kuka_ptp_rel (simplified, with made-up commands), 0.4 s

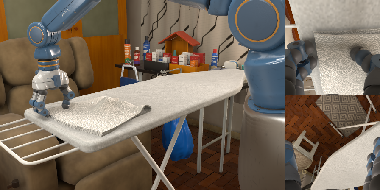R joints -23 35 6 101 -25 57 -46, 439 3 1092, 0 0 -100, 0 100 0, 115, tips 0 -72 116, 15 70 117, -15 70 117. L joints 43 53 -33 60 21 56 66, 335 675 907, 2 -2 -100, 72 -69 3, 53, tips 0 38 116, 15 -37 118, -15 -37 117. Torso joints 246. Camera -496 401 1179, 96 0 -28, 0 -100 -1

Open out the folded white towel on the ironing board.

L: PTP_REL {A1 -0.63, A2 -0.08, A3 -0.08, A4 0.41, A5 -0.08, A6 -0.23, A7 0.47}
L: GRIP(38.6)
L: SET_thumb({thumb_x 0.0, thumb_y -4.9, thumb_z 0.0})
L: SET_index({index_x 0.0, index_y 4.9, index_z 0.0})
L: SET_middle({middle_x 0.0, middle_y 4.8, middle_z 0.0})
